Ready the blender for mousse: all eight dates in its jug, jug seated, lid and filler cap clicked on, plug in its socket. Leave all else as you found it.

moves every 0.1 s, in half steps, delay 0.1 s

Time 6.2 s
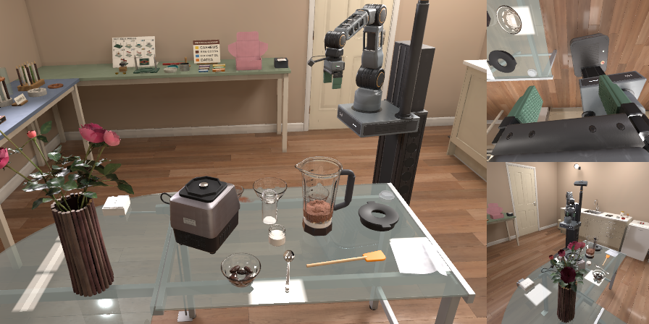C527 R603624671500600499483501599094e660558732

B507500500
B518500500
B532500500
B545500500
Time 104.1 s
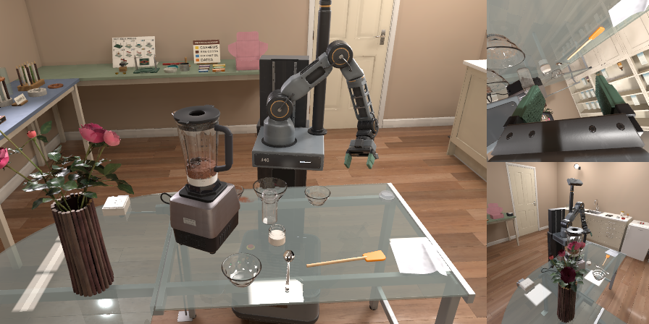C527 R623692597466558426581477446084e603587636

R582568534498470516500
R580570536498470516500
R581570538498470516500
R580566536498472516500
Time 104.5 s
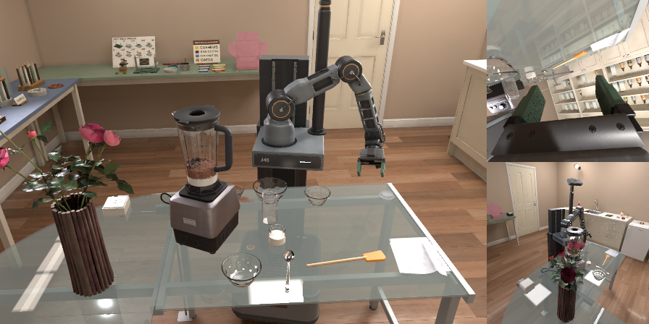C527 R640706605476553419593487464084e613604644

R576562533498472516500
R572556531500474514500
R563548527500478512500
R545534519499484508500
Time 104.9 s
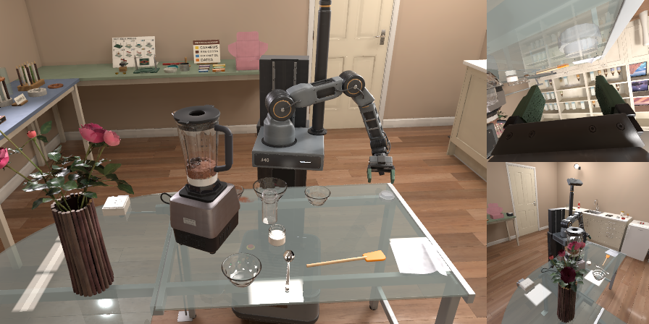C527 R654717612486550415598497482084e618620649

R528520510499490504500
R513508504500496502500
hold
hold
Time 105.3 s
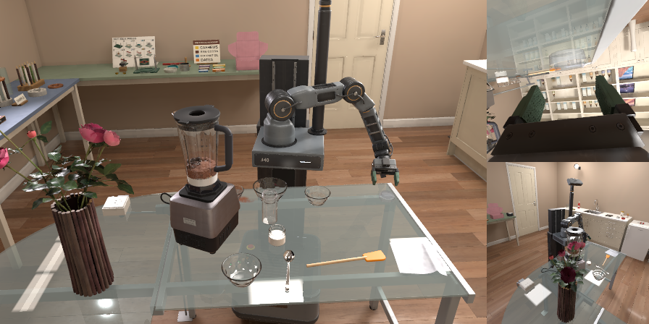C527 R658720614488549414599500486084e618624650

R500500498
hold
hold
hold
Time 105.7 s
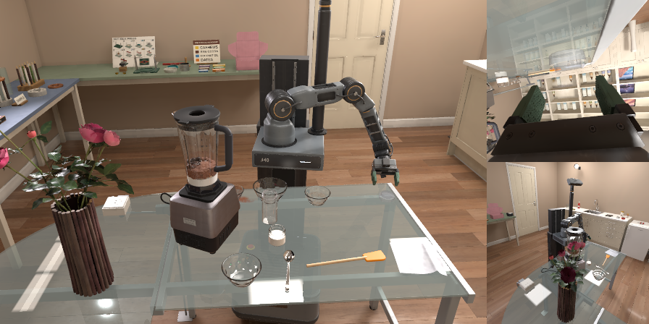C527 R658720613488549414599500486084e618624650

hold
hold
hold
hold
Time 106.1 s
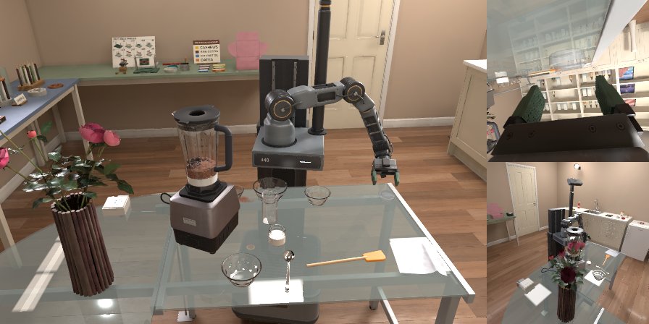C527 R658720613488550414599500486084e618624650

hold
hold
hold
hold
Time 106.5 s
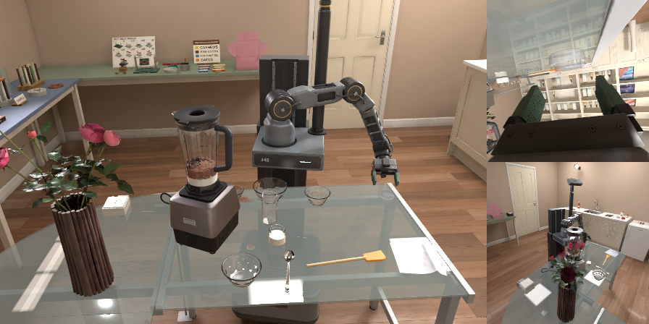C527 R658720613488550414599500486084e618624650

hold
hold
hold
hold
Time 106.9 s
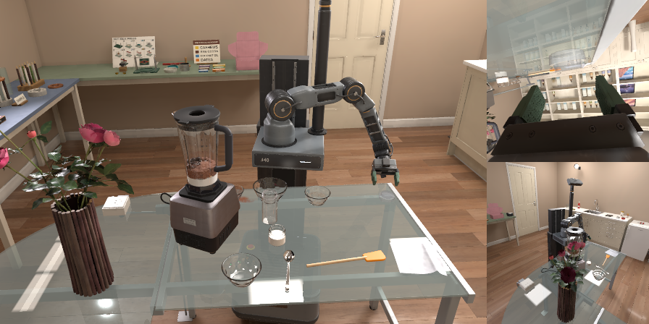C527 R658720613488550414599500486084e618624650

R499506496
R500512490
R499522482
R500530474
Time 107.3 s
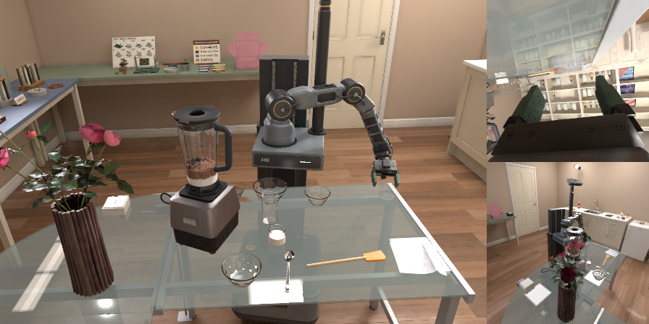C527 R658722612488549414599500486084e619625650

R497536470
R500534472
R499528478
R497522482
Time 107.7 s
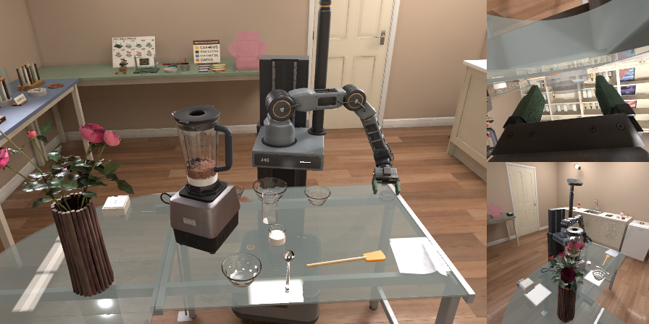C527 R658729606488549414599500486084e619631646

R498514488
R499508494
R500504498
hold
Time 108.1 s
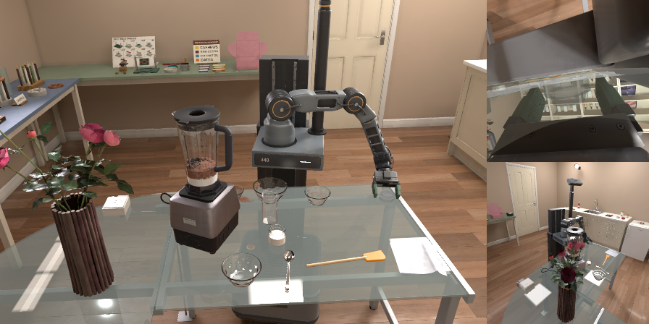C527 R658731604488549414599499486084e620634645

hold
hold
R500502498500500502471
hold
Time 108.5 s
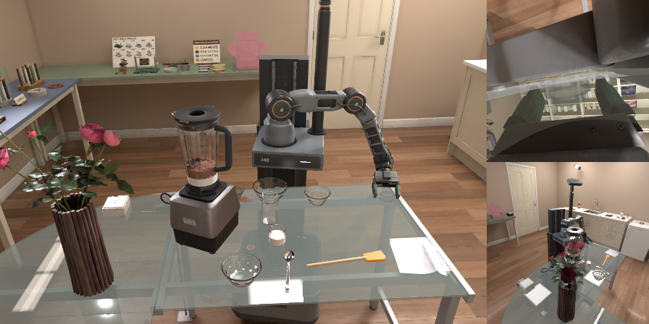C527 R658731604488549414599499486084e620634645

hold
hold
hold
hold
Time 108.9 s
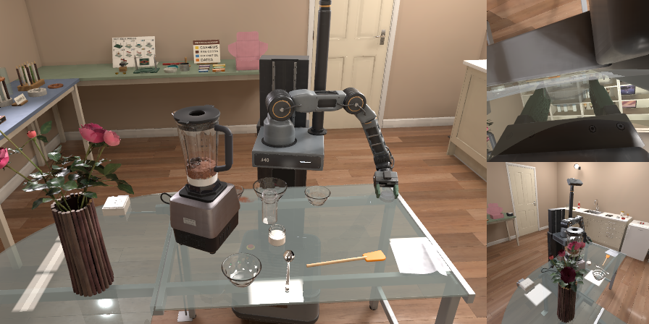C527 R658731604489549414599499486064e620634645

hold
hold
hold
R496496499
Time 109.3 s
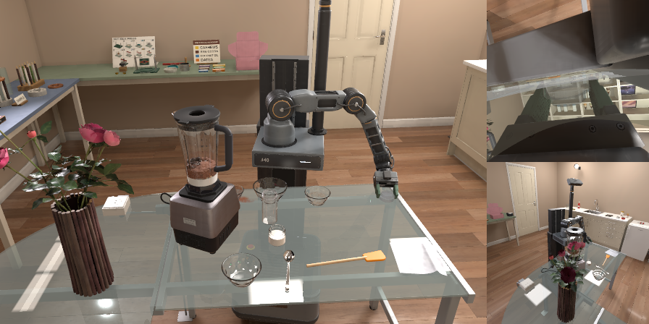C527 R658731604489549414599499486064e620634645

R496488499502500502500
R500480500506500499500
R498478500512500498500
R496480501520500497500
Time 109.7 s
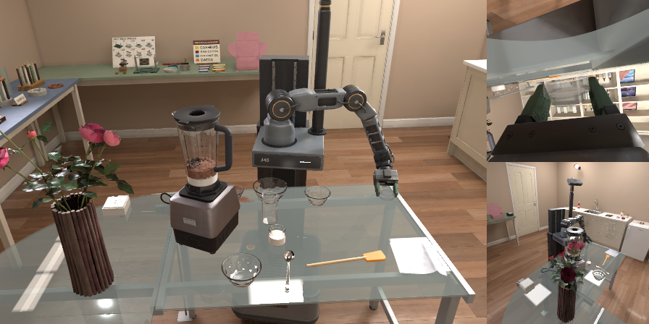C527 R658729604489552415599499486064e620631644

R494486501528500498500
R494492501534500497500
R494496501538502494500
R494498501540502494500
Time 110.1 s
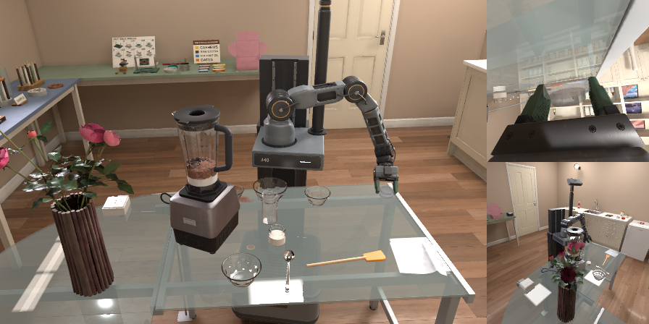C527 R656726604490571430599500486064e618618639

R494498503540500496500
R492498503540500496500
R492498503538500494500
R494498503538500494500
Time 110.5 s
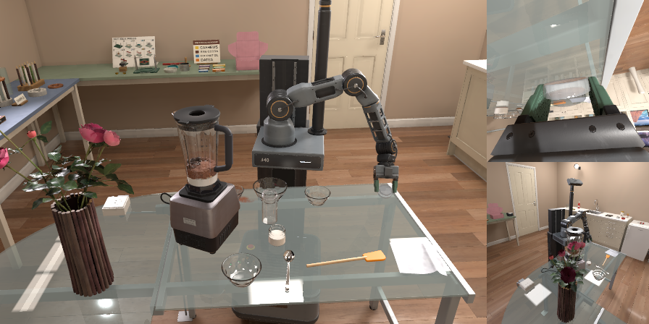C527 R655726605493586450599500486064e616611634

R494496503538500496500
R494496503540502496500
R494496503540502494500
R494498503538500494500
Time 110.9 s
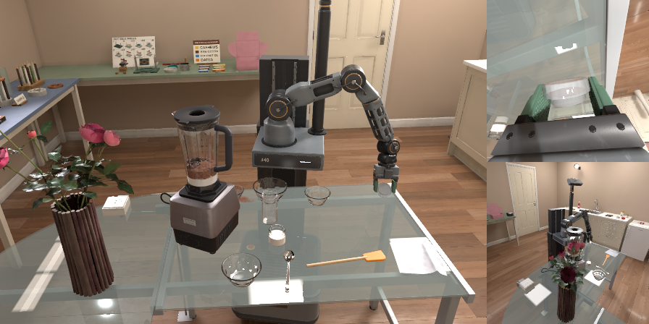C527 R654725605496597475599501486064e613606627

R494500503536500495500
R494500503538500496500
R492500503540500496500
R493502505540500494500
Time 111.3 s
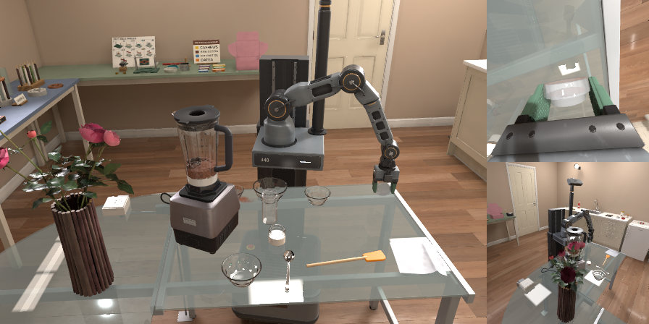C527 R653725606500600505599501486064e609604617

R495504505540500494500
R495502505538500496500
R495500505538500494500
R495500505538500494500
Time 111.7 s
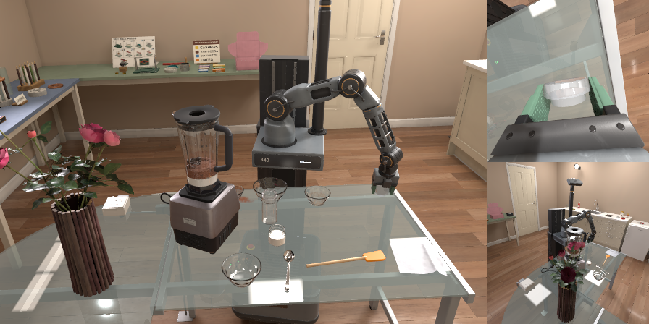C527 R652726607503596529599501486064e608606612

R494500503540500494500
R494500503540500494500
R494500503540500494500
R494502503538500496500
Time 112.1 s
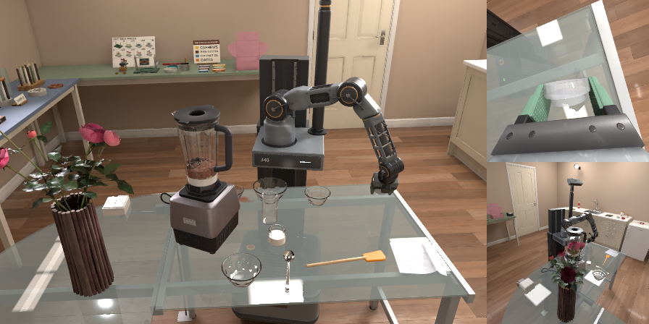C527 R651726607507582557599500487064e606614602

R494504501534500497500
R494510501524500496500
R496512501516500498500
R498512500508500499500
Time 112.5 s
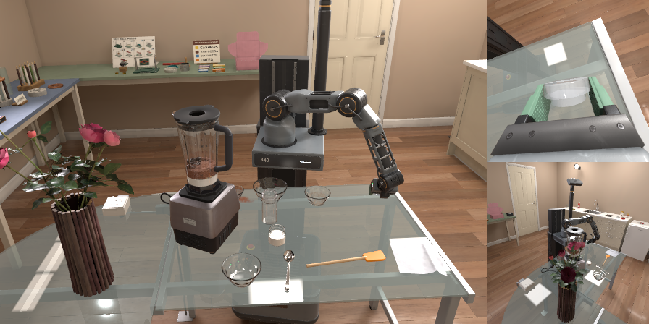C527 R650727608509570571599501487064e606621598

R500512500
hold
hold
hold
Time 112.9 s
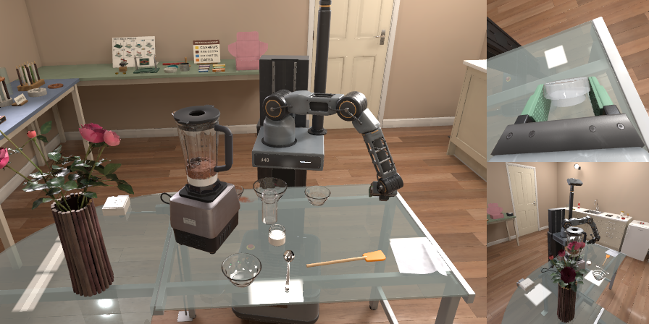C527 R650729607509569572599501487064e606624597

hold
hold
R500502500
R500508500
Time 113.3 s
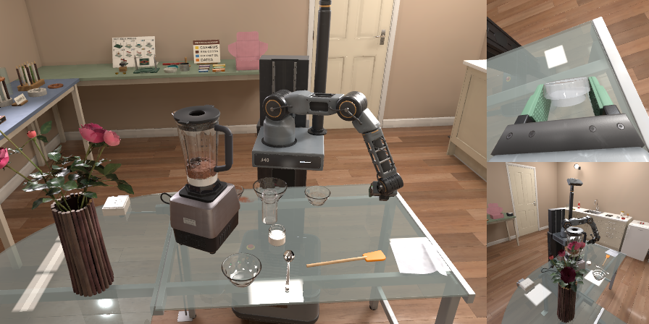C527 R650729608509569572599501487064e606624597

R500510500
R500510500
R500500500
hold
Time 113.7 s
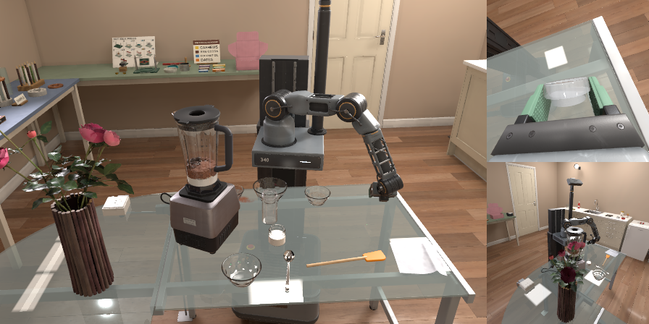C527 R650729607509568573599500487064e606625597

hold
hold
hold
hold
